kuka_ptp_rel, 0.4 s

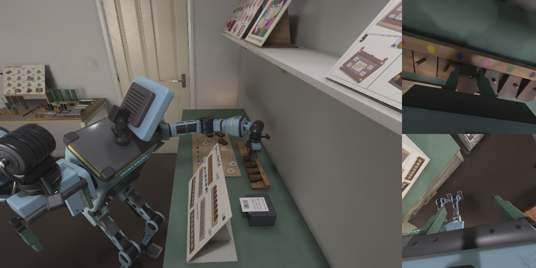R joints 33 136 30 91 140 -109 23, 376 -381 385, 0 0 -100, 0 -100 0, 110. L joints 118 53 -72 53 -101 100 31, 606 530 48, -2 0 -100, 52 -86 -1, 38. Torso joints 309. Base. Camera 794 -489 793, -41 76 -51, 88 47 0

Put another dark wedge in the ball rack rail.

L: PTP_REL {A1 -1.10, A2 0.23, A3 -0.02, A4 0.36, A5 0.10, A6 -1.05, A7 0.14}
L: GRIP(0.0)
